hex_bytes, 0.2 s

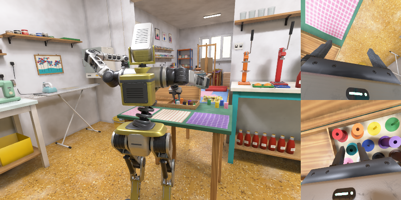R 231 337 1402, 20 90 38, 88 0 -47, 38. L -222 156 1369, 0 100 0, -97 0 25, 110. Base. Camera 399, -1 23 97, 100 5 0

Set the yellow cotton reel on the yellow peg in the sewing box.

8918A57127F37E4817A6D800800800800800800000800800800
